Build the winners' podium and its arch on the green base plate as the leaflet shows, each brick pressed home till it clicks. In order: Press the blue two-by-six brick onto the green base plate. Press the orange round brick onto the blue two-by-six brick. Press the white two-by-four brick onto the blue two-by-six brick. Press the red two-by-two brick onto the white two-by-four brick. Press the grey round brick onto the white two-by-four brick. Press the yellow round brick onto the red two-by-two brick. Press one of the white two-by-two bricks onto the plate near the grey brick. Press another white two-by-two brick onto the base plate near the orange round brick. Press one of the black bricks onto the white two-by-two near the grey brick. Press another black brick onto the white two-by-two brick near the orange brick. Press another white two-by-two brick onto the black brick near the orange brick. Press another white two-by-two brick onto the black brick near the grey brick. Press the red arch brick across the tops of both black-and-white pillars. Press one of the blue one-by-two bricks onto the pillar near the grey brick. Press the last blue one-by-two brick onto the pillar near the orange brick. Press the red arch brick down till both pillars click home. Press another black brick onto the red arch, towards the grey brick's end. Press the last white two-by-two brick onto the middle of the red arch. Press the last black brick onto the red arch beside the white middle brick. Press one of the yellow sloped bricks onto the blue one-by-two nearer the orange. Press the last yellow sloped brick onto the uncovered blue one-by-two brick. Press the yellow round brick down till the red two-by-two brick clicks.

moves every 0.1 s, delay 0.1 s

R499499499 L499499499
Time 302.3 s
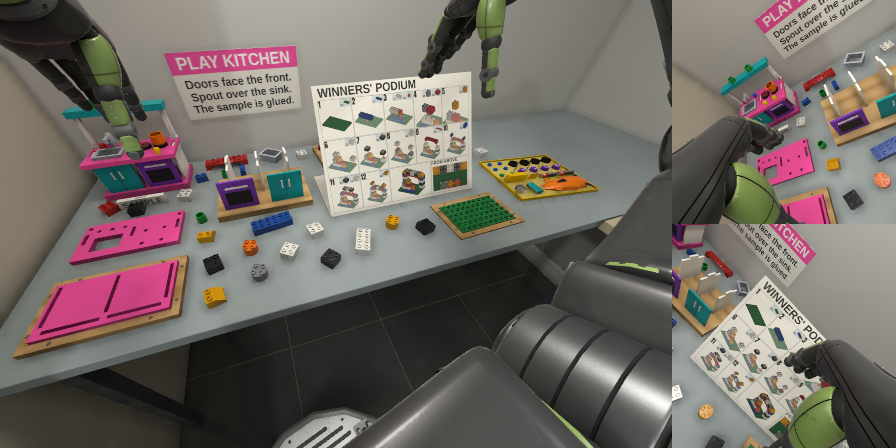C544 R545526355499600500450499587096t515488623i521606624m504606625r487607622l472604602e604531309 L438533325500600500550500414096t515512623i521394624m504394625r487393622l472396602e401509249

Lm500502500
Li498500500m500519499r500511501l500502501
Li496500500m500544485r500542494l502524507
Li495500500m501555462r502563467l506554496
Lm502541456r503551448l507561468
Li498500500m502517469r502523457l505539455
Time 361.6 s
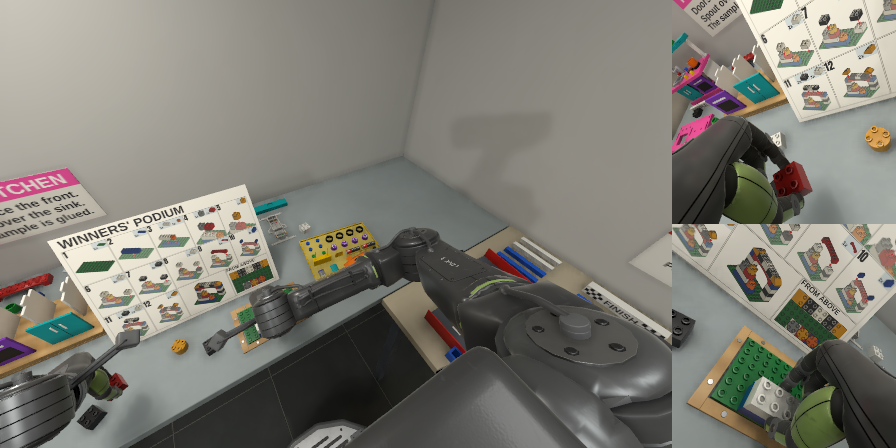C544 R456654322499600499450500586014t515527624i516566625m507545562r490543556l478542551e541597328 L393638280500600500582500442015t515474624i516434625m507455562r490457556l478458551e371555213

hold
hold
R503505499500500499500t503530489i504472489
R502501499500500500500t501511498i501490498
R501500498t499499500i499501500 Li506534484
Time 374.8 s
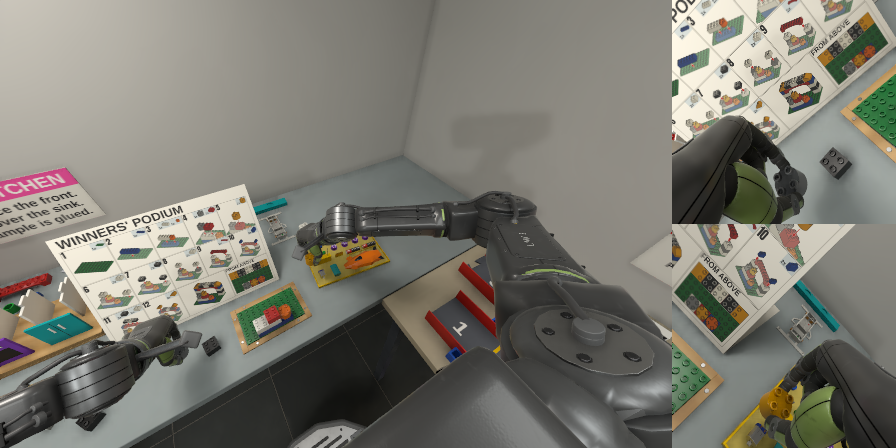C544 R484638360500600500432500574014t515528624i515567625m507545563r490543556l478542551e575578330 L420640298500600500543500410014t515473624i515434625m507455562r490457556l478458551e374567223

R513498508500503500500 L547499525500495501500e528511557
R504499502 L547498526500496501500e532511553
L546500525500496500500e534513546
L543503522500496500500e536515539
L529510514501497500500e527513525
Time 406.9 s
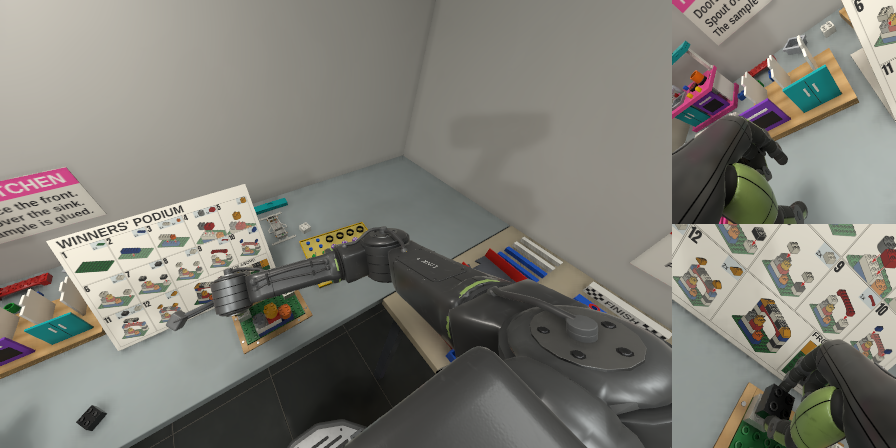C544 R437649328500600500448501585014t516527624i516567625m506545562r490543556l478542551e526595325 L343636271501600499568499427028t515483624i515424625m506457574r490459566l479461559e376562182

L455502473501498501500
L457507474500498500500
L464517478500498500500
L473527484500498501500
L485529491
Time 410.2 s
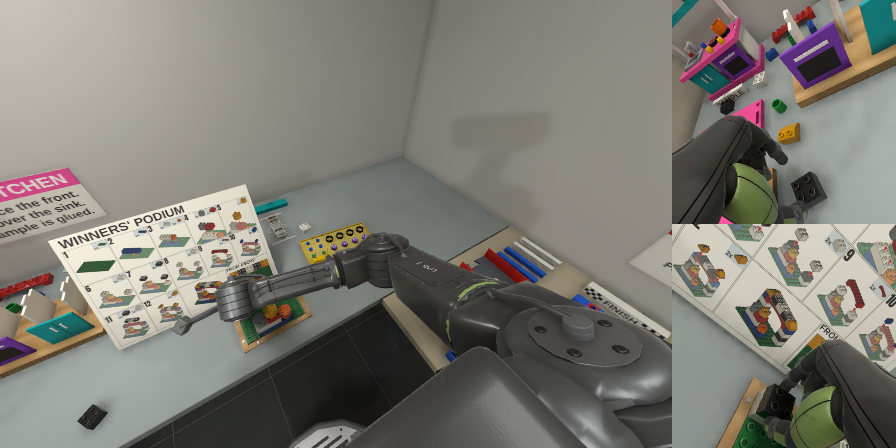C544 R437654329500600501448500585014t516527624i516566625m506545562r490543556l478542551e526597325 L315652255500600500572500430027t515483624i515424625m506457574r490459566l479461559e375567187

hold
R503506500500500499500t502520494i503480494 L502507499500499500500
R502501499t500501500i500499500 L503514497
R502501499t500498500i500502500 L503517498500499500500t500493499i500507499
Rt500496500i500504500 L502515499t500496500i500505500
Rt500491500i500509500m500499503r500499502l500499501 L502512499t500496500i500504500
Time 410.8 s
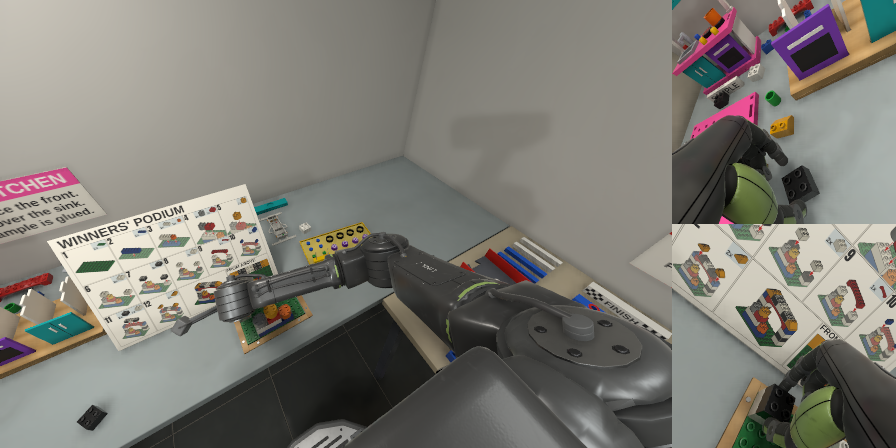C544 R438654328501600501448500585018t516524624i516569625m506545562r490543556l478542551e526597324 L316658254500600500573500431023t515480624i515428625m506457574r490459566l479461559e375569188

R502497499t499491500i499509500m500498507r500499504l501498505 L502507499t500498501i500503501
R501485499t499495500i499504500m500498507l500499503e499492505 L502503499t500497500i500504500
R501470500500499501500m500499507r500499506l501499505e499486509 Lt500497500i500505500
R501458500500496501500t500501500m500500505l501499504e500481512 Lt500496500i500506500
R501450501500494500500r500499504 L502496501t500493499i501508498
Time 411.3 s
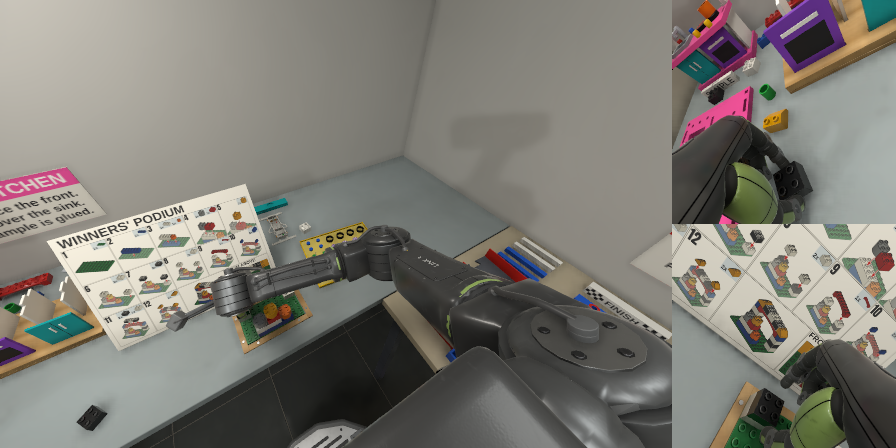C544 R438646328501600501447500585028t515516624i515576625m506543571r490541562l478540556e526594326 L316661253500600500573500431017t515476624i515432626m506457574r490459566l479461559e376571189

R504447506500493500500t500501500m500500502r500500502l500500502 L502484500t502479494i504521493m500500498r500500498l500499498
R507449513500493500500m500500501r500500502 L503470500t504465487i506533485m500500497r500500497l501500497
R513457524500493500500l500500501 L508458502500501500500t504462484i506535483m500500497l501500497
R518466534499493500500e523477513 L515453507500502500500t504462484i505536482m500500497r500500497l501499498
R522479542499493500500e529481511 L526458514500502500500i507536482m500500497r500500497l501500498
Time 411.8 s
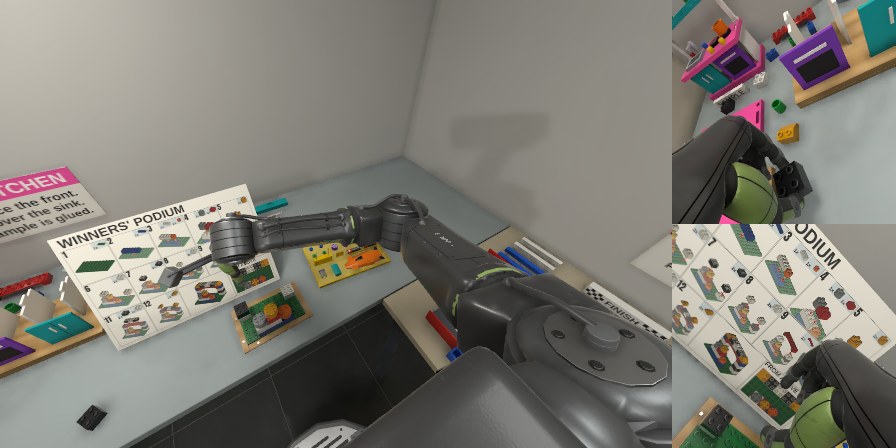C544 R442620336500600501436499577027t515517624i515576625m506543574r490541566l478539559e532582334 L318648254500600500572500431014t515474624i515434625m507457571r490460563l479461556e376566184

R524490546500493500500e531487507 L537468521500502500500m500500497l500500498
R525497548500493500500 L543482525500502500500m500500497r500500497l500500498
R525499548500493500500 L546492527500502500500
R524499548500493500500 L547498527500503500500m500500497r500499497l500499498
R524499547500493501500 L547499527
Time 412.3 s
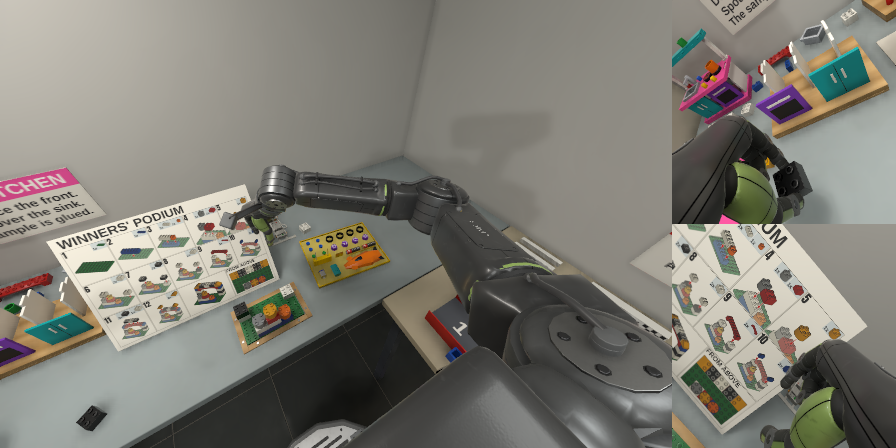C544 R454616361501600500426500568027t515517624i515576625m506543574r490541566l478539559e547575337 L338636267499600500569501428014t515474624i515434625m507457567r490460559l479460554e376561180

R525500547500493501500 L548499527499502499500
R525503547500493500500 L548498527499502499500m500499498r499499499l500499499
R524511546501493500500 L547499527500502500500e495507524
R522521541501492500500 L547499527500503500500e496510526
R517532530500493500500 L547499527500503500500m500499499r500499499l500499499e497512529
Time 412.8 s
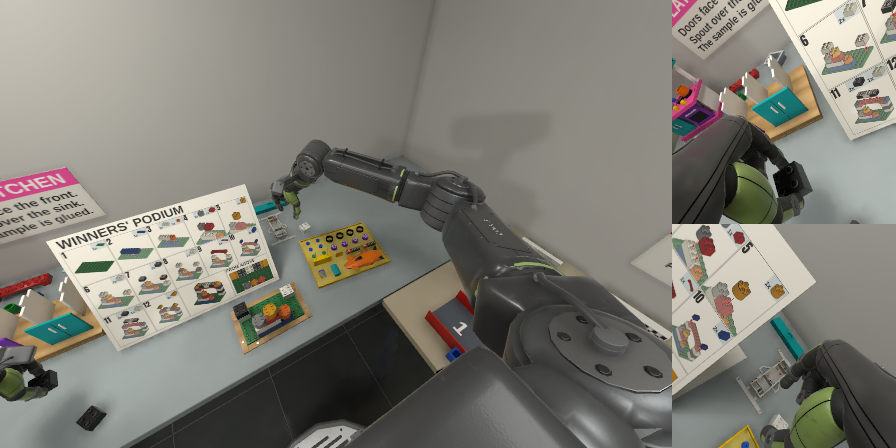C544 R466620387500600500418500557027t515517624i515576625m506543574r490541566l478539559e553574337 L363636282500600500566500425014t515474624i515434625m507456563r490458557l478459552e374565188

R511538520500493500500 L548500526500502500500
R507535510501494500500 L547499527500502500500
R503526503501496500500 L547499527500502500500
R501513499 L547499526500502500500
R501504498 L547499526500502500500e507513544
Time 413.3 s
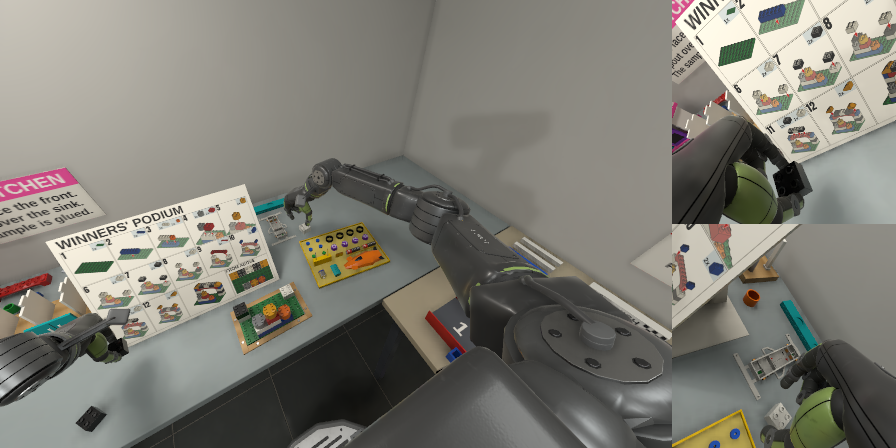C544 R470637395500600500412500548027t515517624i515576625m506543574r490541566l478539559e549580335 L389636297500600500563500423015t515474624i515434625m507455563r490457556l478458551e374573206

L547498527500503500500e510511546
L547498527500503500500e514512546
L547499527500502500500e517512546
L546500527500502500500e521511546
L546499527500502500500e524511544
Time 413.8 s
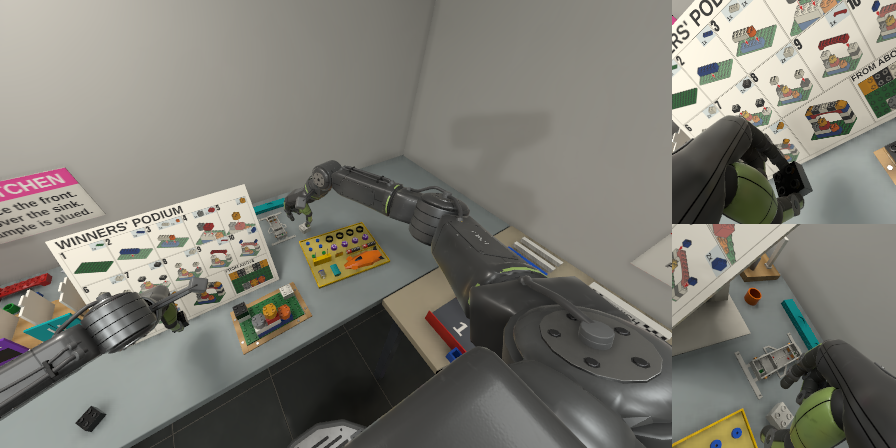C544 R470637395500600500413500548027t515517624i515576625m506543574r490541566l478539559e549581335 L414636312500600500560500420015t515474624i515434625m507455563r490457556l478458551e380579230

L547498527500502500500e527509543
L547499526500502500500e530507542
L546499526501502500500e532506539
R500498499 L546499526501502500500e535505536
L546499526500503500500e537503534
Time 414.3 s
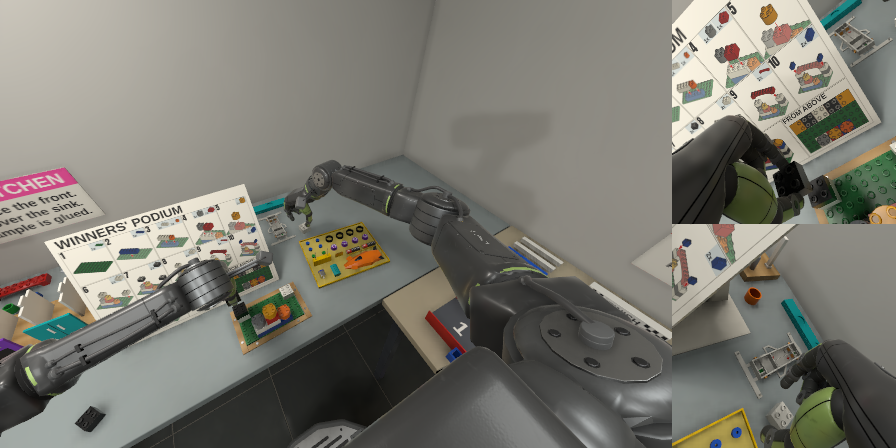C544 R470637395500600500413500548027t515517624i515576625m506543574r490541566l478539559e549581334 L440636328500600500557500418015t515474624i515434625m507455563r490457556l478458551e395584253

L545502526500503500500e540503532
L543508525e541504527
L538518521501502500500
L529526516501502500500
L515529508
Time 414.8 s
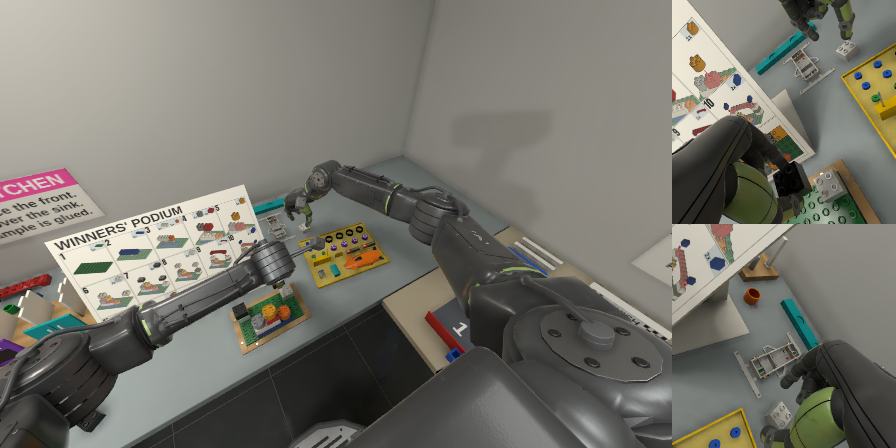C544 R470638395500600500413500548027t515517624i515576625m506543574r490541566l478539559e548581334 L463642341500600499553500415015t515474624i515434625m507455563r490457556l478458551e416587268

L504525502
L499514499
L499504498
hold
hold
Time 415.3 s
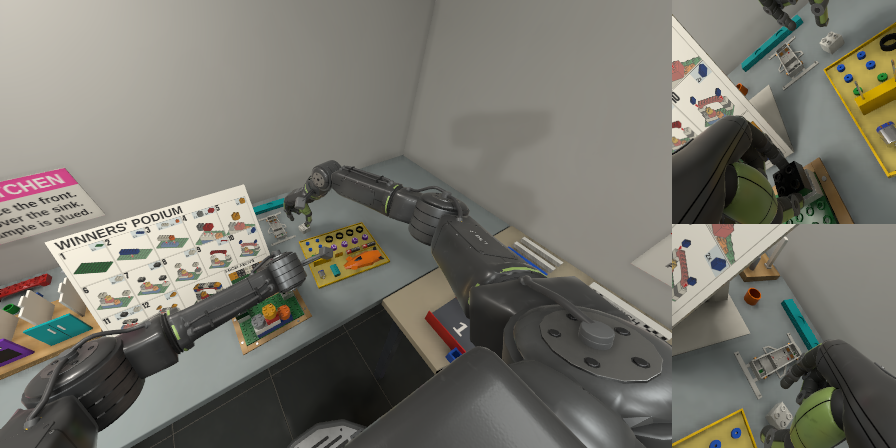C544 R470638395500600500412500548027t515517624i515576625m506543574r490541566l478539559e548581334 L465651343500600500553500415015t515474624i515434625m507455563r490457556l478458551e423592269

hold
hold
L499499498
R499498497 L498499497
L498499498
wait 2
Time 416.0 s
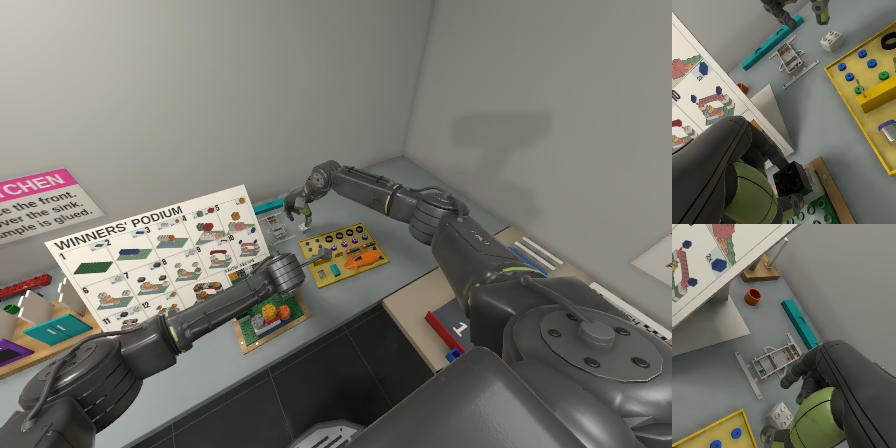C544 R470637394500600500413500548027t515517624i515576625m506543574r490541566l478539559e548581334 L465651343500600500553500415015t515474624i515434625m507455563r490457556l478458551e422592269

L499504498500501499500
L498509497501501498500
L499507499501501498500
L501501501
L499500500
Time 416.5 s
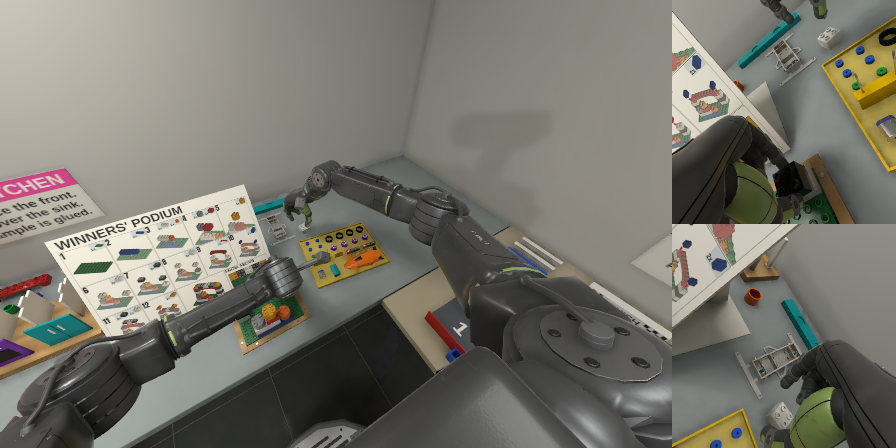C544 R470637394500600500413500548027t515517624i515576625m506543574r490541566l478539559e548581334 L465654343502600501552500414015t515474624i515434625m507455563r490457556l478458551e421593267

L497500499
L498499499
L500500500
L500504500e503499503
L499508498499499500500
